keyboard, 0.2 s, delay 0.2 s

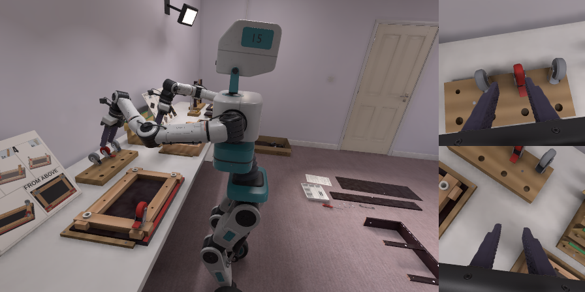R -330 400 1112, -33 94 -10, -30 0 95, 40. L -548 439 1008, -42 91 7, 15 -1 99, 49. Base. Camera 569, 2 39 92, 100 -6 0

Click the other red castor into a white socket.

L> a1 w3 q1
